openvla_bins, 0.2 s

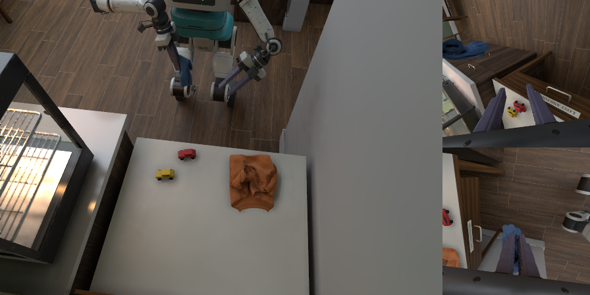R -184 -349 1254, 21 62 75, 14 -78 61, 8. L 20 -247 1238, -71 54 45, 68 38 62, 44. Base. Camera 1829, 1 -50 -87

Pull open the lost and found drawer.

128 128 128 128 128 128 9 128 128 128 128 128 128 87 128 128 128
